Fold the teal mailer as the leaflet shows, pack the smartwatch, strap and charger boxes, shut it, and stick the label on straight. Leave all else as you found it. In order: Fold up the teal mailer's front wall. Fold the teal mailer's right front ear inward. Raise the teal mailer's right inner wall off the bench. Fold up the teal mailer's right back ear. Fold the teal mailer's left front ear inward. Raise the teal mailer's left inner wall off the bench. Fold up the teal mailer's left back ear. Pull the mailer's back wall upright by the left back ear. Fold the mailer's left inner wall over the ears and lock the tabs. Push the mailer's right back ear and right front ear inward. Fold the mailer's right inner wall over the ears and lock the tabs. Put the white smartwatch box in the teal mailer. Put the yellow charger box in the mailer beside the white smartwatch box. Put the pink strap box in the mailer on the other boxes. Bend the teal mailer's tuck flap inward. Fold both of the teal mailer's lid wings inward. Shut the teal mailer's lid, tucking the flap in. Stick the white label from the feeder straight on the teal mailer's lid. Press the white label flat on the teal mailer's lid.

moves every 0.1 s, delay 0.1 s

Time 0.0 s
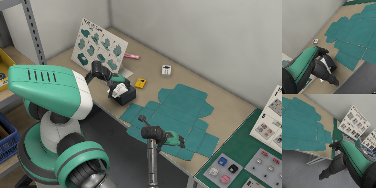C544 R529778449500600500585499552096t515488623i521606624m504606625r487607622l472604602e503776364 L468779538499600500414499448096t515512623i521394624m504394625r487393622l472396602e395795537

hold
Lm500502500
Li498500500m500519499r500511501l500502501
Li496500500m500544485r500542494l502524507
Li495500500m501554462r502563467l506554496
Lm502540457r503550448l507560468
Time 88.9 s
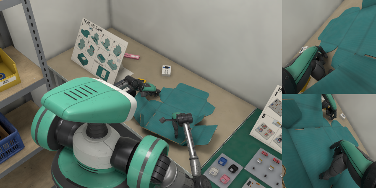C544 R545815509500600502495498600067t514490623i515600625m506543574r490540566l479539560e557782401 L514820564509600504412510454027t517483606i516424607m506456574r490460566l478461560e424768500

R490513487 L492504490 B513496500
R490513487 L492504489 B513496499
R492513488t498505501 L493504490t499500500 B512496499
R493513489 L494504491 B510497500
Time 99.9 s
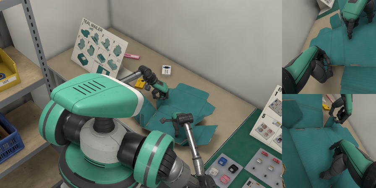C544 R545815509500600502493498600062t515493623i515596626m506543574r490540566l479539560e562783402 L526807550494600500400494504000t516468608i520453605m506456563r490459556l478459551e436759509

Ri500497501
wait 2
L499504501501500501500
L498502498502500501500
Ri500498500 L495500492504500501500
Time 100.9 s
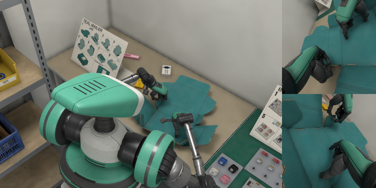C544 R545815509499600503493497600062t515492623i516595626m506543574r490540566l479539560e562783402 L523804545494599513400494504000t515467608i520452606m506455563r490458556l478459551e426764509

L488503481507500501500
L488506481507501501500
L488508482507501501500
L489510483505500501500
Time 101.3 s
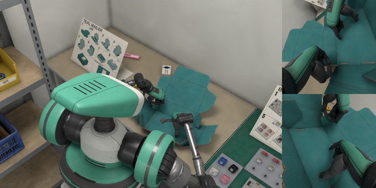C544 R545815509499600502493498600062t515492623i516595626m506543574r490540566l479539560e562783402 L519805538495597523400494504000t515467608i520452606m506455563r490458556l478459551e418767507

Ri499500500 L490512484
Ri499501500 L491514485501500501500
L491515487
Ri499502499 L493515490
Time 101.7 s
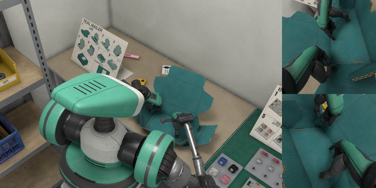C544 R545815509499600502493498600062t515493623i515595627m506543574r490540566l479539560e562783402 L515809532495596527400494504000t514467608i520452605m507455562r490458556l478459551e413770505

L494513493
Ri499503499 L496512496i503516488m500500501r500499500l500499500
L497511498
hold
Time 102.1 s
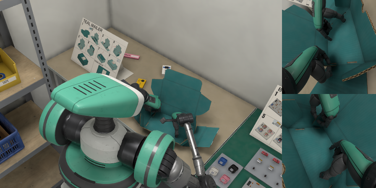C544 R545815509500600502493498600062t515493623i515596626m506543574r490540566l479539560e562782402 L515810530496596528400494504000t514467609i520453606m507455562r490457554l478458551e412771505

hold
hold
Lt507486488
hold
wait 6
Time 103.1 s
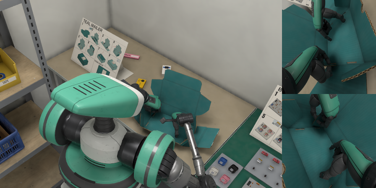C544 R545815509500600502493498600062t515493623i516597626m506543574r490540566l479539560e562783402 L515810530496596529400494504000t514467609i520453606m507455562r490457554l478458551e411771505

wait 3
Ri500503499 Lt508486488
hold
hold
Ri499502499
hold
Ri499501500
Ri499500500
Ri499499500
Ri499499500
Ri499498501
Ri500497501 Lt509486487i504515488
hold
Li503514489
Ri499497501
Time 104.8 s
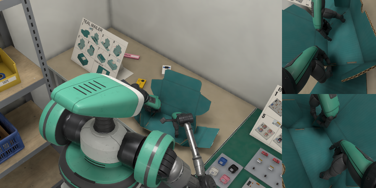C544 R545815509500600502493498600062t515493623i516596626m506543574r490540566l479539560e562783402 L515810530496596528400494505000t514467609i520453606m507455562r490457554l478458551e411771505

hold
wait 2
Ri500498500
Ri500499499
Ri499500499
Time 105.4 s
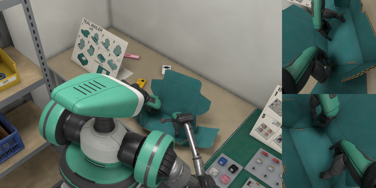C544 R545815509500600502493498600062t515493623i515596626m506543574r490540566l479539560e562783402 L515810530496596529400494505000t514467609i520453606m507455562r490457554l478458551e412771505

Ri499500500
hold
Ri499499500
Ri499498500
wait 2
R501511499
R502507499i500497501 Lt510485487i503514490
R503499499498502500500i500496501
R504490500498503500500
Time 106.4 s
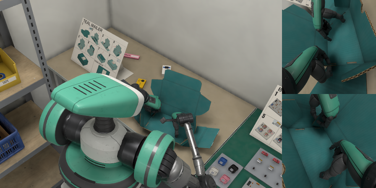C544 R545815508499600502493498600062t517493623i516597626m506543574r490540566l479539560e562782402 L515810530496596528400494505000t514467609i520453606m507455562r490457554l478458551e411771505

R504480500498504499500t499499501i499495501
R504473499499505499500t497497501i500504500
R506467494500509500500i500509498
R509462489500512500500t498498500i500510498
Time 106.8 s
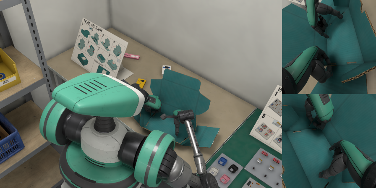C544 R547806508500600500499500600064t516490624i515596626m506543574r490540566l479539560e564781403 L515811530495596528400494504000t515467609i520453606m507455561r490457554l478458551e411771505

R510458485499515500500
R510458483499517499500
R509466483499518498500
R507477484500519497500
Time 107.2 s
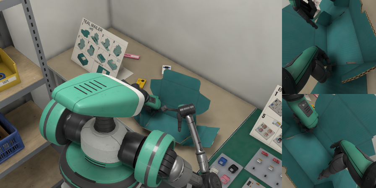C544 R551790501500600501520499598069t515489624i515604624m506543574r490540566l479539560e566778403 L515811530495596528400494504000t515467609i520453606m507455561r490457554l478458551e411771505

R506489485499519496500
R504497486499519495500
R503500487499518494500
R503501487499519494500
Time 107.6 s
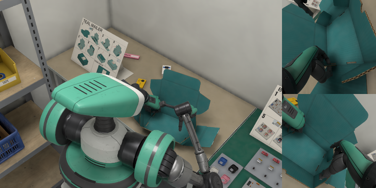C544 R553785495506600500545498589069t515489623i515604624m506543574r490540566l479539560e566779403 L515811530495596528400494504000t515467609i520453606m507455561r490457554l478458551e411771505

R503501487499518494500
R503501488499517495500
R502501490499514496500
R501501494499510497500 Lt510485486i503513491
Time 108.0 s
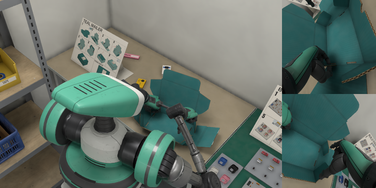C544 R554786489513599497565494576069t515489623i515604624m506543574r490540566l479539560e564780405 L515811530495596528400494504000t515467609i520453606m507455561r490457554l478458551e411771505

R501501497499505498500
hold
hold
L497508501
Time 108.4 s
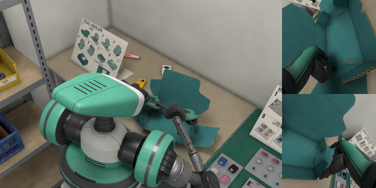C544 R555786488514599495570493571069t515489623i515604624m506543574r490540566l479539560e564780405 L515811530495596528400494504000t515467609i520453606m507455561r490457554l478458551e411771505

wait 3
R500501502
hold
hold
Li503513492
hold
hold
Ri500501500m500500501
Rt500495498i501507497m500503509r500500503
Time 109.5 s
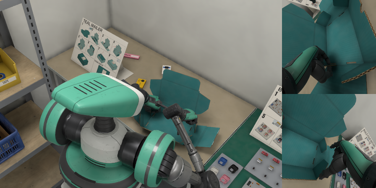C544 R555786488514599495570493572069t515489623i515604624m506543574r490540566l479539560e564780405 L515811530495596528400494504000t515467609i520453606m507455561r490457554l478458551e411771505

Rt498486494i503512494m498520531r499505523l501498509
Rt499480488i505522486m497558539r496535545l498514536
Rt500481486i505522484m498579522r493576538l493554542
Rt499488489m500561503r497582512l488581516
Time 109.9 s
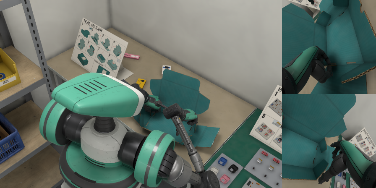C544 R555786488514599495570493572096t514472615i519620616m503581615r487558605l478543587e564780405 L515811530495596528400494504000t515467609i520453606m507455561r490457554l478458551e411771505

Rr501549495l493566491
Rt500498497m501511495r504516494l498531482
Rt501499499r502508495l501509491
R501502501t502501500m500502500r501505498l501505494
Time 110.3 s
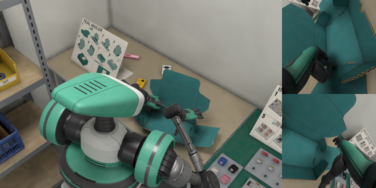C544 R555786488514599495570493572096t514464606i521630607m504628609r487625608l470619590e564780405 L515811530495596528400494504000t515467609i520453606m507455561r490457554l478458551e411771505

R501506501500499500500t501504503i500498502m500498502l500504495
R501511501500498500500t500501500i500499500m499500500
R500516501501497499500t500504503i500497502m500499500
R500518501t500499500i500500501m500501500
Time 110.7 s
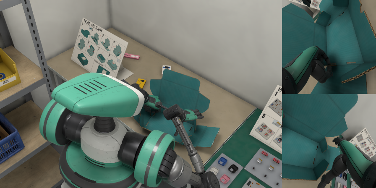C544 R555789488515599496568493573096t515466608i521628608m504629610r488629606l470622587e564781402 L515811530495596528400494504000t515467609i520453606m507455561r490457554l478458551e411771505

R500518500501499499500
R501515500501499499500i500501500
R500511501501499499500
R500506501501500499500m500499500
